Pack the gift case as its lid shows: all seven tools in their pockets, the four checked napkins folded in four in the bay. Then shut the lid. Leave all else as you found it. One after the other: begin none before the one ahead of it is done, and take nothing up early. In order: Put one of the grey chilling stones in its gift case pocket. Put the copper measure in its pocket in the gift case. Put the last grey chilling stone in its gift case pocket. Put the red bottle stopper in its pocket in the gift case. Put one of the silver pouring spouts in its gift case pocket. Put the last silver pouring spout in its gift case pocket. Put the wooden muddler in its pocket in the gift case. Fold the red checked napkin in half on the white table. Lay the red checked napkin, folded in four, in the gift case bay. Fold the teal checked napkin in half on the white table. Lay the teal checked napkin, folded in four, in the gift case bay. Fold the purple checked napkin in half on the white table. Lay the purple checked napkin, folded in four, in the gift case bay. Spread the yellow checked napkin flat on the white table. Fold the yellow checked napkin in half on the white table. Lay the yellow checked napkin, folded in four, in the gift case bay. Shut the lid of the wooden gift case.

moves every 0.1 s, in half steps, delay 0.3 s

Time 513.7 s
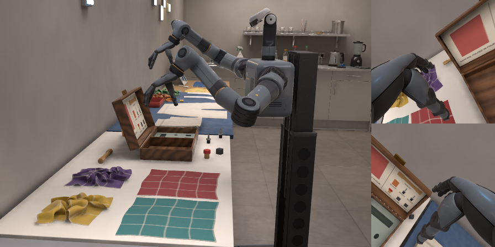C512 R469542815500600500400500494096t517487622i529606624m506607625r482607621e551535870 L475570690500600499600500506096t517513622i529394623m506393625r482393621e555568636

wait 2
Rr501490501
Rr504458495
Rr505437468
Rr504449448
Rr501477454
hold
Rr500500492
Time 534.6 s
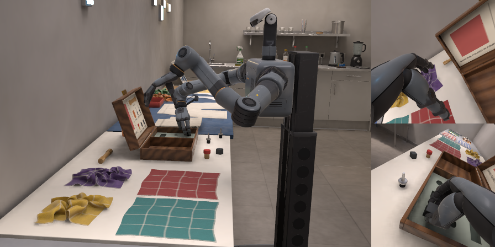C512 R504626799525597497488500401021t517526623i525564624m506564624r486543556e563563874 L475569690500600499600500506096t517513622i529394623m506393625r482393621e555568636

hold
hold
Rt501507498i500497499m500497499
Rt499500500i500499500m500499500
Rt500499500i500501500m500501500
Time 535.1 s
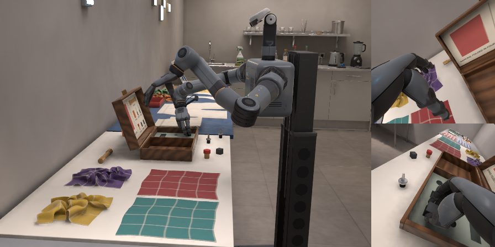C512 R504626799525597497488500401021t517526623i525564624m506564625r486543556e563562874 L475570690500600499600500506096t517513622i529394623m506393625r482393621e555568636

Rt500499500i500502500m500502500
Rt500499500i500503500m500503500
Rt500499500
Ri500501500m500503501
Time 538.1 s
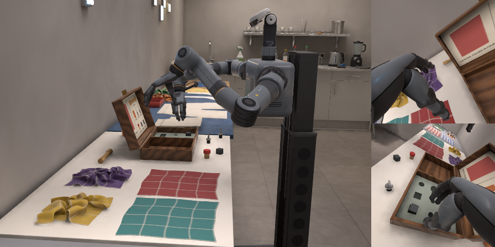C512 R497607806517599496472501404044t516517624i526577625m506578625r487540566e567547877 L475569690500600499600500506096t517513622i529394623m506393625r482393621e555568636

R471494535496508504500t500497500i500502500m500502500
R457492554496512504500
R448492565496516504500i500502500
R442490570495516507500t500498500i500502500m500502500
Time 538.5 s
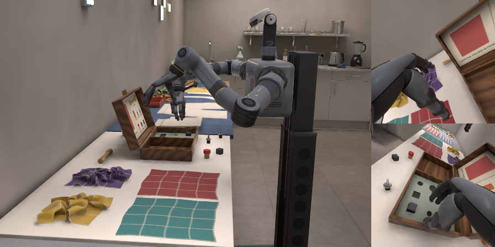C512 R495607808515599495470499405045t516516624i526578625m506578625r487540566e567547877 L475570690500600499600500506096t517513622i529394623m506393625r482393621e555568636

R440488570495516507500t500498500i500502500e494504501
R442490570497518506500t500498500i500502500m500502500
R442490570497518506500t500498500i500502500m500502500
R442490568495516507500t501498500i500502500m500502500
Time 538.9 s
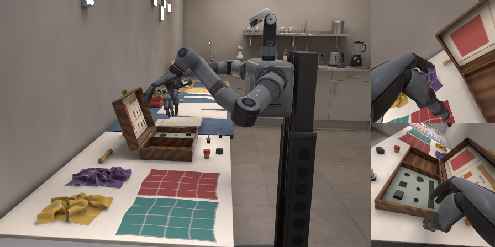C512 R481604823510599489459494409051t516513624i527580625m506581625r487540566e568548877 L475569690500600499600500506096t517513622i529394623m506393625r482393621e555568636

R438490564495516507500t501498500i500502500m500502500
R429496551497516506500t500498500i500502500
R419500532497514506500m500501500
R414508508499510506500t500499500
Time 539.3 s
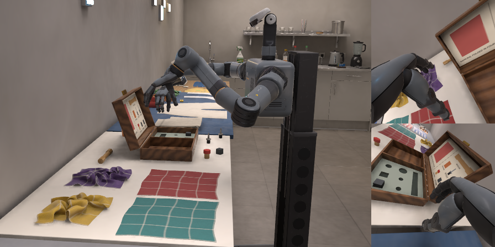C512 R468602838504599484448488416055t517511624i527583625m506583625r487540566e564552876 L475569690500600499600500506096t517513622i529394623m506393625r482393621e555568636

R411512493499508506500t500499500i500501500m500501500
R410514485499508506500
R412514480498508504500t500499500m500501500
R413514478498508504500
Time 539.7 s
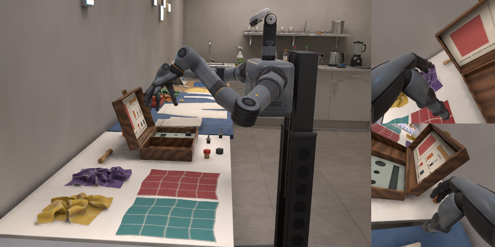C512 R453603842499598481442484420057t517510624i527584625m506584625r487540566e555559872 L475569690500600499600500506096t517513622i529394623m506393625r482393621e555568636

R415516472499506506500
R427522455501506506500
R442526439e451500449
R457526434
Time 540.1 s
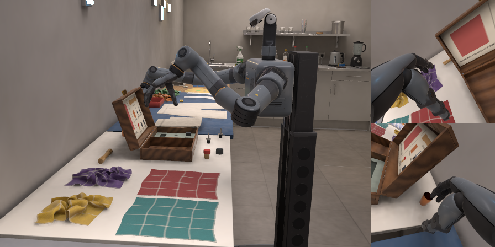C512 R432607837495597478438480424059t517509624i527584625m506585625r487540566e534565856 L475569690500600499600500506096t517513622i529394623m506393625r482393621e555568636

R470524437
R481520448
R486514463
R492506481
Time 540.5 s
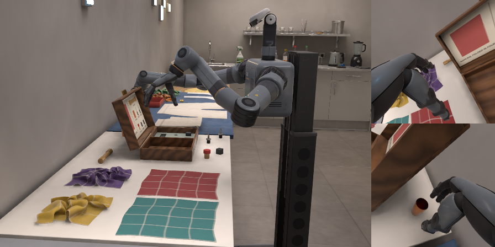C512 R423612826494597479437480425059t517509624i527584625m506585625r487540566e526565848 L474570690500600499600500506096t517513622i529394623m506393625r482393621e555568636

hold
hold
hold
hold
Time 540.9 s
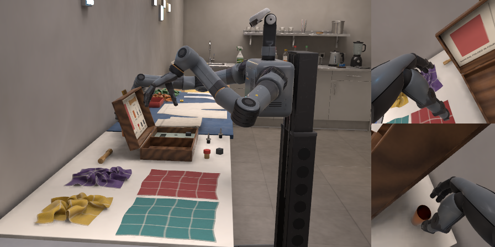C512 R420615819493598479437480425059t517509624i527584625m506585625r487540566e524566843 L474570690500600499600500506096t517513622i529394623m506393625r482393621e555568636

R497516494
R497530488
R497536486
R495536488
R497538492
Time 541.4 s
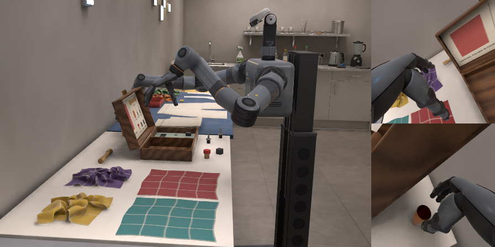C512 R420617818493598479437479425059t517509624i527584625m506585625r487540566e523567842 L475569690500600499600500506096t517513622i529394623m506393625r482393621e555568636

R500536496
R500522500
R500506500
hold
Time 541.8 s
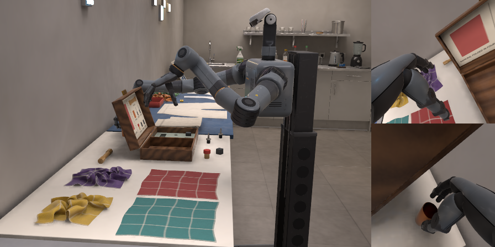C512 R419624816493597479437479425059t517509624i527584625m506585625r487540566e522569838 L474570690500600499600500506096t517513622i529394623m506393625r482393621e555568636

hold
Rt500503500i500497500m500497500
Rt500505500i500495500m500495500
Rt500505500i500495500m500495500
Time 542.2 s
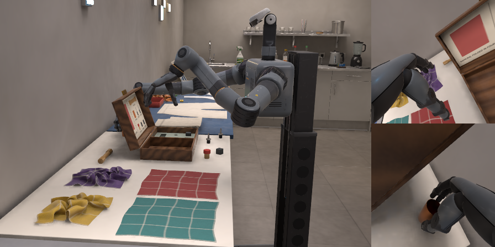C512 R419627816493598479437479425059t517509624i527584625m506585625r487540566e522570837 L475570690500600499600500506096t517513622i529394623m506393625r482393621e555568636

Rt500504500i500495500m500495500
Rt500504500i500495500m500495500
Rt500504500i500495500m500495500
Rt500504500i500495500m500495500
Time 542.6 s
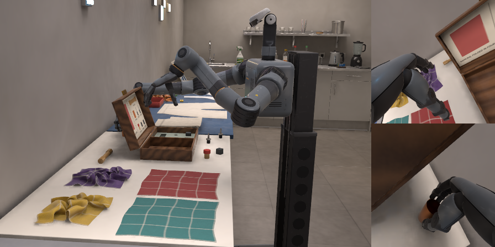C512 R419627816493598479437479425050t517513624i527580625m506580625r487540566e522570837 L474570690500600499600500506096t517513622i529394623m506393625r482393621e555568636

Rt500504500i500495500m500495500
Rt500504500i500495500m500495500
Rt500499500i500501500m500495500
Rt500499500i500501500m500494500
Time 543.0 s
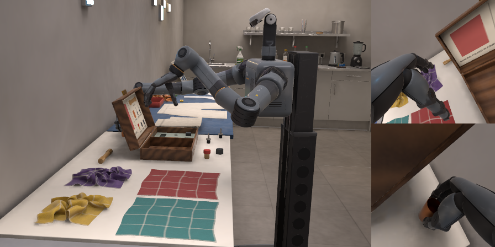C512 R419627816493598479437479425040t517517624i526574625m506574625r487540566e522570837 L474570690500600499600500506096t517513622i529394623m506393625r482393621e555568636

Rt500504499i500498499m500499499
Rt501510499i500495500m500499499r500500498
Rt500509499r500500497
Rt500506499i500497500
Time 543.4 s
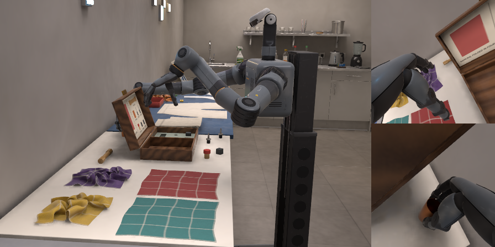C512 R419627816493598479437479425038t517517624i526573625m506569625r487540566e522570837 L475570690500600499600500506096t517513622i529394623m506393625r482393621e555568636

Rt500506499i500496499m500497499r500500497
Rt501507499m500496499r500500497
Rt501508499
Rr500500497
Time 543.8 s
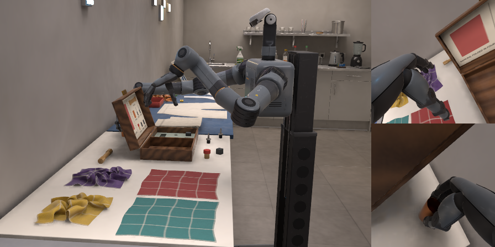C512 R419627816493598479437479425036t516519623i526572625m506570625r487540563e522570837 L474570690500600499600500506096t517513622i529394623m506393625r482393621e555568636

Ri500496499
Rt501509499r500501497e499506494
R500498500e501516488
Re498524482
Rr500501499e500524480
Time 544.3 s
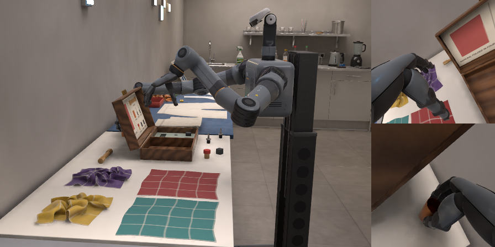C512 R419627816493598479437479425035t517519623i526571624m506570625r487540559e522570837 L474570690500600499600500506096t517513622i529394623m506393625r482393621e555568636

Re498520478
R500498502t501509499r500501499e498516476
Ri500495500m500496499r500501499e495514474
Rt501510498i500495499e495512472
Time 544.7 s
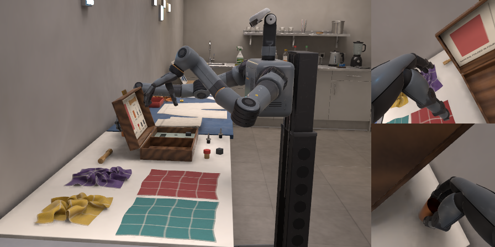C512 R419627816493597479437479425035t517519624i526572624m506570625r487542557e522575833 L474570690500600499600500506096t517513622i529394623m506393625r482393621e555568636

R500488504
R503466510
R508444525
R516432539
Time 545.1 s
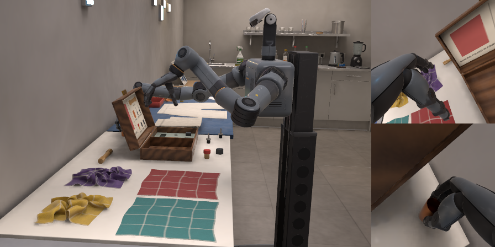C512 R419627816493597478437479425035t517519624i526572625m506570625r486543556e521577828 L474570690500600499600500506096t517513622i529394623m506393625r482393621e555568636

R525432554
R534444565
R545456568498502500500
R556462563e542528540
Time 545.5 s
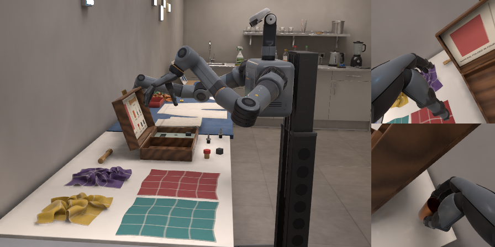C512 R421614823493598479437479425035t517519623i526572624m506570625r486543556e523578832 L474570690500600499600500506096t517513622i529394623m506393625r482393621e555568636

R571470547500502498500
R583478526500504498500
R592482513498506498500
R595484507498506500500
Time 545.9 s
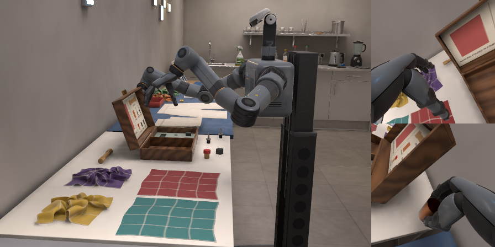C512 R432605836492597479436479426035t517519623i526572624m506570625r486543556e530581842 L474570690500600499600500506096t517513622i529394623m506393625r482393621e555568636

R594488499498506500500
R591490489498506498500
R585492470498508498500
R573494447498508498500
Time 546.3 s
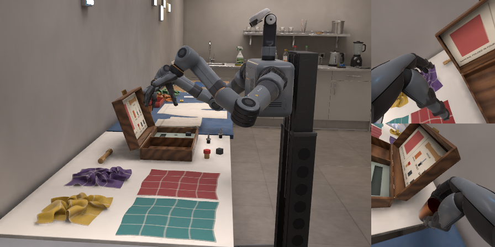C512 R454601839491597480433479429035t517519623i526572624m506570625r486543556e551595850 L475569690500600499600500506096t517513622i529394623m506393625r482393621e555568636

R563498430498508498500
R559500422498510498500
R557500420498510498500e549532471
R555498420498510500500e545528469
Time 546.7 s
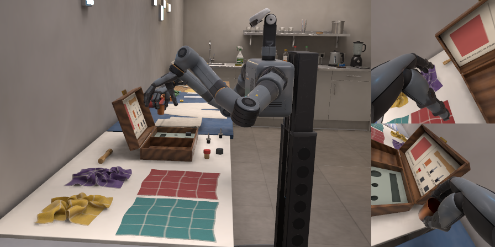C512 R470600829490597480428479433035t517519623i526572624m506570625r486543556e565604848 L475569690500600499600500506096t517513622i529394623m506393625r482393621e555568636

R546500419500510500500e538524474
R536504414500508500500e526520475
R521506410498506498500
R511506406498506498500
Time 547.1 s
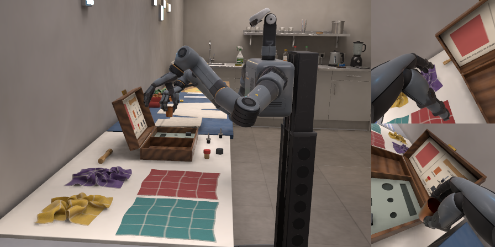C512 R481600812489598481423479439035t517519623i526572624m506570625r486543556e576610843 L475570690500600499600500506096t517513622i529394623m506393625r482393621e555568636

R505508405498508500500
R503508405500508500500
R503514407500506500500
R501522411498506502500
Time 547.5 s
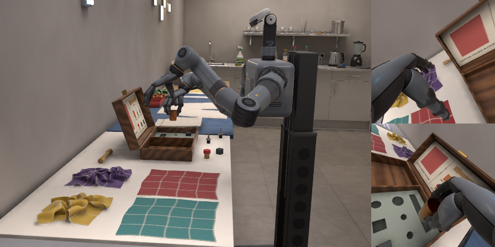C512 R485602792488597481420479444035t517519623i526572624m506570625r486543556e577613838 L474570690500600499600500506096t517513622i529394623m506393625r482393621e555568636

R501540428
R501554450500502500500
R501556472500502500500e530510481
R503546486
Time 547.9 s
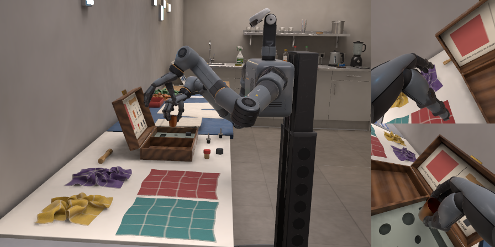C512 R485606775487597482417479448035t517519623i526572624m506570625r486543556e574615833 L474570690500600499600500506096t517513622i529394623m506393625r482393621e555568636

R501530494
hold
hold
R500500502
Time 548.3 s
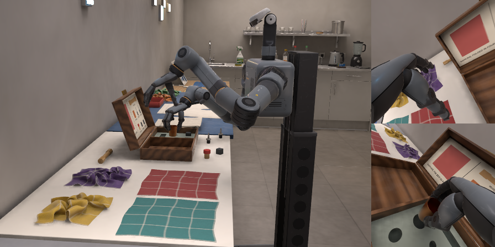C512 R485617770487598482417479448035t517519623i526572624m506570625r486543556e579617829 L475570690500600499600500506096t517513622i529394623m506393625r482393621e555568636

R500508504
R503516506
R503522506
R500522504
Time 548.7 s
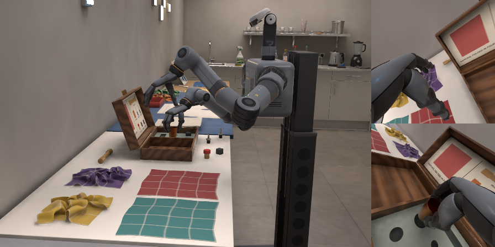C512 R485618770487597482417479448035t517519623i526572624m506570625r486543556e580617829 L474570690500600499600500506096t517513622i529394623m506393625r482393621e555568636

R500514500
hold
hold
hold
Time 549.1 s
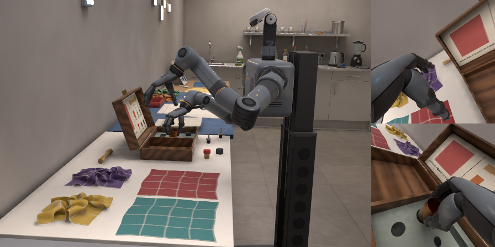C512 R486623771487597482417479448035t517519623i526572624m506570625r486543556e583617830 L475570690500600499600500506096t517513622i529394623m506393625r482393621e555568636

R500500500
R500502500
R500506500
R500510500
R500510500
R500510500
